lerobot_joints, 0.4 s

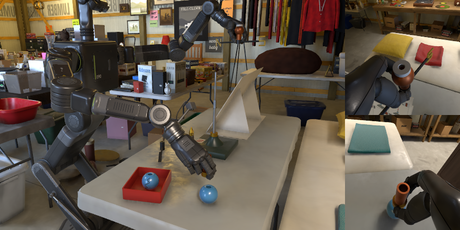R joints 73 46 -82 63 -125 40 -102, 682 -362 106, 27 36 -89, 79 -62 -1, 25, tips 15 26 124, 24 66 125, 6 65 125, -10 43 56, -22 42 51. L joints 92 28 -36 63 46 -90 58, 673 260 487, 27 -45 -85, -86 -51 0, 20, tips 15 -29 124, 24 -63 125, 6 -65 125, -10 -43 56, -22 -42 51. Torso joints 314. Base. Camera 870 -1120 510, -35 90 -27, 93 36 -1
{"right_j1.pos": 72.6, "right_j2.pos": 46.2, "right_j3.pos": -82.3, "right_j4.pos": 63.1, "right_j5.pos": -125.0, "right_j6.pos": 39.9, "right_j7.pos": -101.5, "right_grip.pos": 26, "right_thumb_x.pos": 15.0, "right_thumb_y.pos": 25.6, "right_thumb_z.pos": 123.9, "right_index_x.pos": 23.6, "right_index_y.pos": 65.7, "right_index_z.pos": 125.3, "right_middle_x.pos": 5.5, "right_middle_y.pos": 65.3, "right_middle_z.pos": 124.8, "right_ring_x.pos": -10.4, "right_ring_y.pos": 43.2, "right_ring_z.pos": 55.7, "right_little_x.pos": -21.9, "right_little_y.pos": 41.5, "right_little_z.pos": 50.9, "left_j1.pos": 92.2, "left_j2.pos": 28.3, "left_j3.pos": -36.4, "left_j4.pos": 63.0, "left_j5.pos": 46.1, "left_j6.pos": -90.1, "left_j7.pos": 57.6, "left_grip.pos": 21, "left_thumb_x.pos": 15.0, "left_thumb_y.pos": -28.5, "left_thumb_z.pos": 124.2, "left_index_x.pos": 24.1, "left_index_y.pos": -63.1, "left_index_z.pos": 125.1, "left_middle_x.pos": 6.1, "left_middle_y.pos": -64.6, "left_middle_z.pos": 125.5, "left_ring_x.pos": -10.3, "left_ring_y.pos": -43.2, "left_ring_z.pos": 55.8, "left_little_x.pos": -22.2, "left_little_y.pos": -42.3, "left_little_z.pos": 50.8, "t1.pos": 314.3, "forward.pos": 0.0, "left.pos": 0.0, "turn_left.pos": 0.0}

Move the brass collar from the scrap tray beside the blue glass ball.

{"right_j1.pos": 70.5, "right_j2.pos": 42.0, "right_j3.pos": -82.6, "right_j4.pos": 56.3, "right_j5.pos": -126.9, "right_j6.pos": 36.8, "right_j7.pos": -100.3, "right_grip.pos": 10, "right_thumb_x.pos": 17.1, "right_thumb_y.pos": 45.3, "right_thumb_z.pos": 118.0, "right_index_x.pos": 22.1, "right_index_y.pos": 54.7, "right_index_z.pos": 122.0, "right_middle_x.pos": 6.1, "right_middle_y.pos": 56.5, "right_middle_z.pos": 121.6, "right_ring_x.pos": -10.6, "right_ring_y.pos": 43.6, "right_ring_z.pos": 55.4, "right_little_x.pos": -21.5, "right_little_y.pos": 41.5, "right_little_z.pos": 50.9, "left_j1.pos": 92.2, "left_j2.pos": 28.3, "left_j3.pos": -36.4, "left_j4.pos": 63.1, "left_j5.pos": 46.1, "left_j6.pos": -90.2, "left_j7.pos": 57.6, "left_grip.pos": 6, "left_thumb_x.pos": 17.1, "left_thumb_y.pos": -48.7, "left_thumb_z.pos": 117.5, "left_index_x.pos": 22.3, "left_index_y.pos": -52.3, "left_index_z.pos": 121.4, "left_middle_x.pos": 6.0, "left_middle_y.pos": -53.9, "left_middle_z.pos": 121.2, "left_ring_x.pos": -10.7, "left_ring_y.pos": -42.7, "left_ring_z.pos": 55.6, "left_little_x.pos": -21.6, "left_little_y.pos": -41.9, "left_little_z.pos": 51.1, "t1.pos": 314.4, "forward.pos": -0.1, "left.pos": -0.1, "turn_left.pos": 0.0}
